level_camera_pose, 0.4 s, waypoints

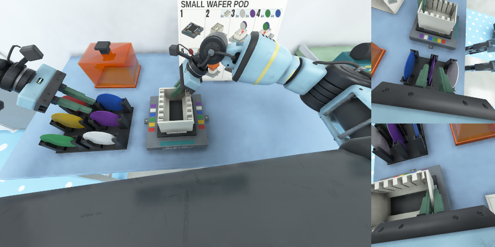R -45 374 349, -59 81 -4, -6 0 100, 6. L -298 315 243, 63 77 4, 7 0 -100, 24. Base. Head -8 60. Camera 1256, 0 87 49, 100 0 0
R489594337441581496494500600006 L426579311563577504507500400024 B500500500 E500500

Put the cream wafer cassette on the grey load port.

R489594337441581496494500600026
